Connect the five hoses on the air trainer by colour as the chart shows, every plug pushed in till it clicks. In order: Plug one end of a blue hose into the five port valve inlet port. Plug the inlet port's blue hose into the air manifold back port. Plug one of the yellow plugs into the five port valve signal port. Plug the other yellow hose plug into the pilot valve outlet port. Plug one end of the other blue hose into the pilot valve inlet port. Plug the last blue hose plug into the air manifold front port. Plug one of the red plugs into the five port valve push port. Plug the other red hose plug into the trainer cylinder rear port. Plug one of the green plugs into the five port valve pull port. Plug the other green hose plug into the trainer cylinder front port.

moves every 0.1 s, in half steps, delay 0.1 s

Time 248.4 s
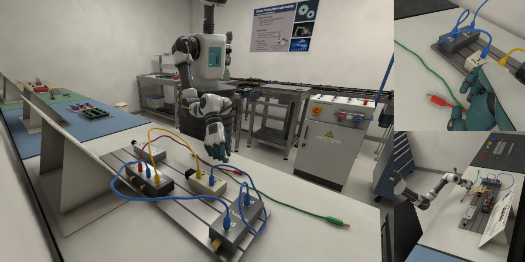C522 R530581386539591484467498406013t517527606i517567608m506543574r490540566l479539560e496560491

hold
R501496503
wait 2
R516508499
R530522492
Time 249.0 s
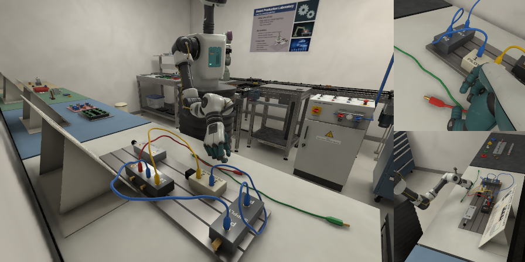C522 R530581386539591483464498407013t517527606i517567608m506543574r490540566l479539560e498560491

R541532488
R538534489
R528534493
R517530497
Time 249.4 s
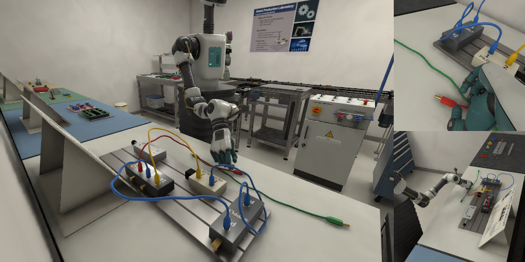C522 R538588383539591484464498407013t517527606i517567608m506543574r490540566l479539560e503558490

R506520501
R501510503
R500506504
R500506504
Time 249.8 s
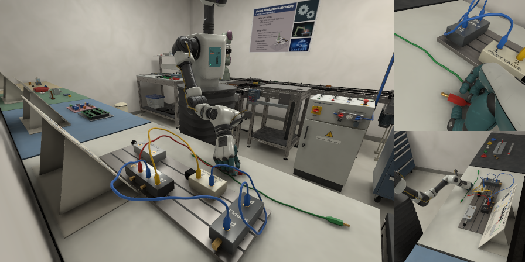C522 R539593383539591483464498407013t517527606i517567608m506543574r490540566l479539560e503558490

R501506503
R501506503
R501504503
hold
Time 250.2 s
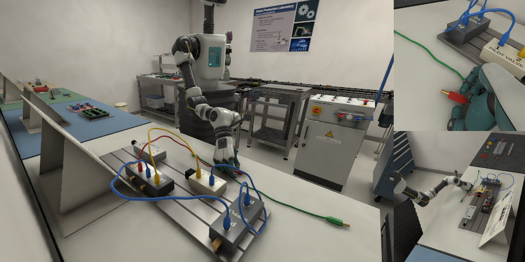C522 R539594383539591483464498407013t518527606i517567608m506543574r490540566l479539560e503558490

hold
Rt500505500i501495500
R501500503
Ri500495500
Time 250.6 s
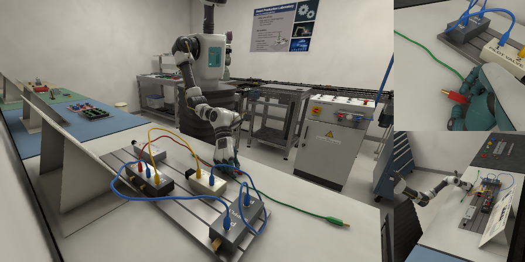C522 R539594383539591483464498407008t518531606i518564608m506543574r490540566l479539560e503558490

Ri500495500
Ri500495500
Rt500502501i501495500
Rt500503500
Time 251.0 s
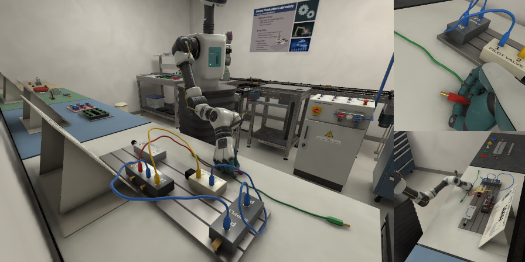C522 R539594383539591483464498407004t518533606i518560609m506543574r490540566l479539560e503558490

Rt500500499i500498499
Rt500503498i500495497m500500499r500500499l500500499
Rt500506497i501492495m500500497r500500497l501500497
Rt501508497i502491496
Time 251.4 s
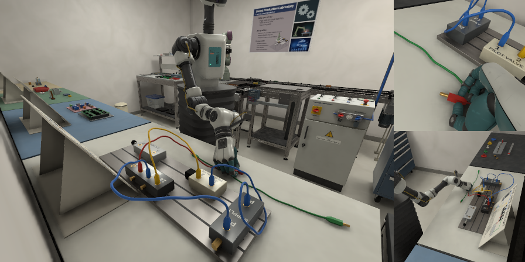C522 R539594383539591483464498407002t518534606i518559608m506543573r490540565l479539558e503558490

Rm500500497r500500497l501501497
Rm500500497r500500497l501501497
Rm500500497r500500497
Ri501492496m500500497r500500497l500500498
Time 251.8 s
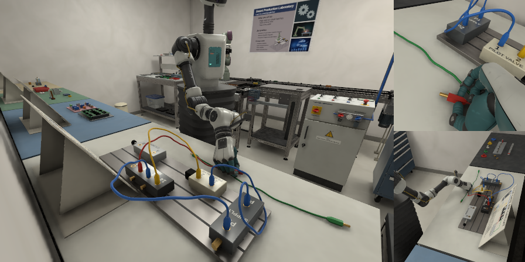C522 R539594383539591483464498407002t518534606i519558608m506543569r490540561l479540555e503558490

hold
R498486510t501513493i502487492m500500497r500501498l500501498
R489458519t503522487i504480486m500501498l500501499
R480438524498496499500t503526483i505477483m500501498l500501499
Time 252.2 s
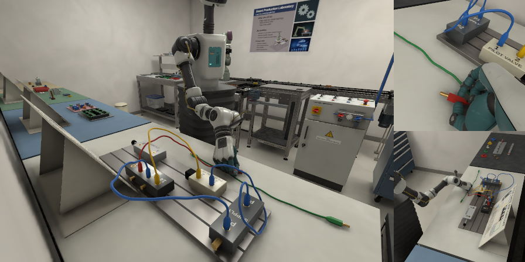C522 R538591384539591483464498407001t518534606i518557607m506544565r491541558l479541552e503559492

R470440522496484500500t503526482m500501498r499501499l500501499
R467460518493472501500i506476482
R471480511489464499500i506476481r500501499
R475490506487462499500t502522485i505478483m500501499r500501498l500501499
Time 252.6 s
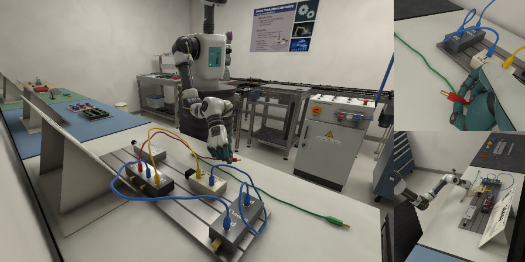C522 R532583388541590485480493402000t518536606i518558609m506545563r490542557l478542552e494561493

R477492507485462500500t502520487i505479485
R481488509483462499500t502518489i504481487r500501499
R482488511481462498500
R483482512478464499500
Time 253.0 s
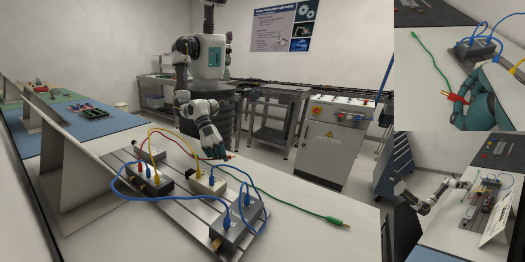C522 R528582389545588487506482402001t518536606i519558609m506546563r490543556l478542551e481562494

R483480514477464498500t502520486i504479484
R484478517477464498500t503523484i505477482
R485478519477466498500t503525482i505475480
R486478520476466500500
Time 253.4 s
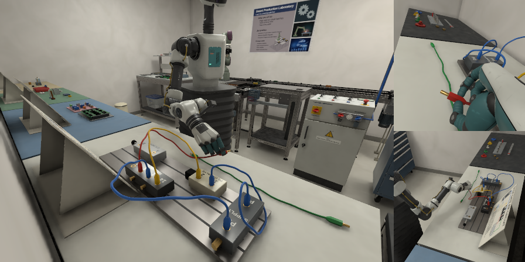C522 R525578391549586484529467410001t518536606i519558609m506546563r490543556l478542551e467561495

R484482521477466503500i506475480
R484482521477466507500
R481484522477466507500
R481486522476466509500t503522484i506477482
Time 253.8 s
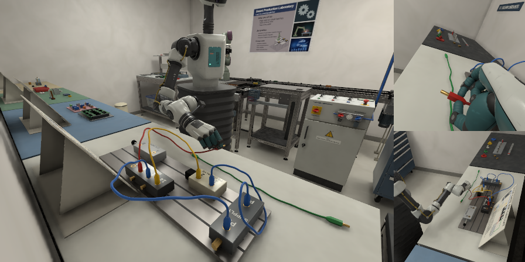C522 R521575395550585482550455426001t518536606i518558609m506546563r490543556l478542551e454557494

R479490521477466511500t503524483i506475480
R477492520477468511500t503523484i506476481
R475494517478468514500
R473496516478468514500
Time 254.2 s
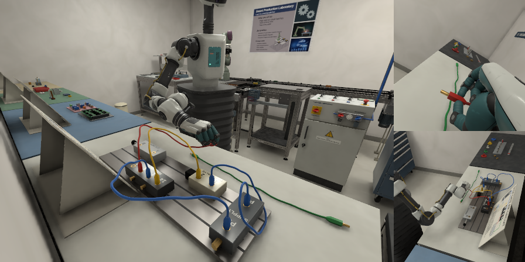C522 R516574399547586479568450447001t518536606i518558609m506546563r490543556l478542551e443551493

R471496515477468516500t502519487i505479484
R470496513477468516500t502515491i504483488m500500499r499501499l500500499
R471494511479468517500t501511494i503487492
R467494509477468516500
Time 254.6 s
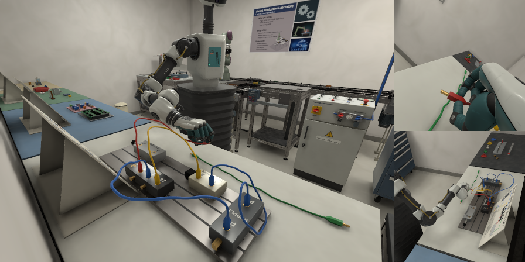C522 R510574401542587475583452471001t518536606i518558609m506546562r490543555l478542550e435543490

R465492508477468516500l500500501
R462492507478468514500m500500501
R463488505476468513500
R460488501474468512500l501499500
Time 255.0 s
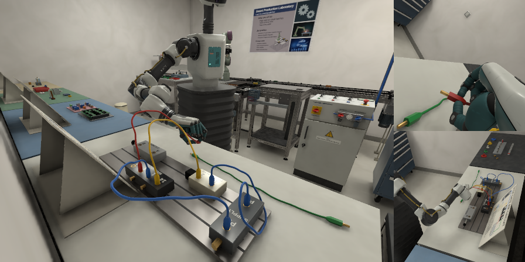C522 R502573402539587470591458498001t518535606i518558609m506546562r489543555l477543551e429535487

R458486500475468511500
R454486499475470511500
R453486498473470510500
R450488499473470510500
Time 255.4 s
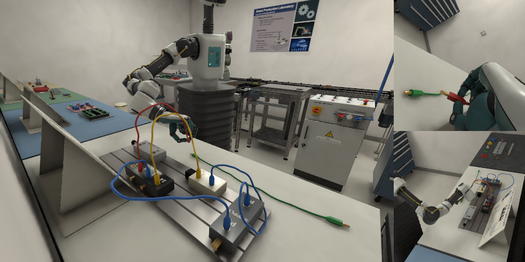C522 R493571401540584463591467524001t518535606i518558609m506546563r489543555l478542550e424528484

R446488497472470509500
R441488495471472511500
R437490493471472511500
R433492493471472511500
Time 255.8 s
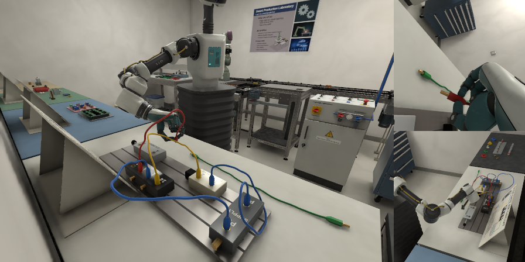C522 R481569400542578455586481547001t518535606i518558609m506546563r489543555l478542550e421520483

R427494495473472512500
R427496495475474511500
R433500498480478510500t501513493i503485490r500500501
R452500500485484509500
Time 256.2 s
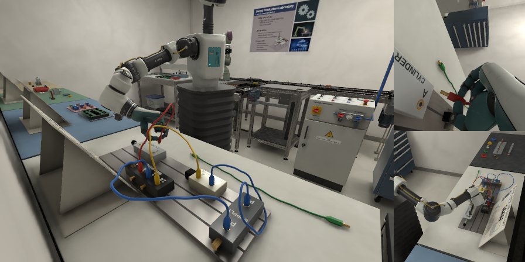C522 R467568399546573450577496564001t518535606i519558609m506546563r489543555l478542550e419516482

R475498502491492505500t501511494i503487491
R495496502
hold
hold
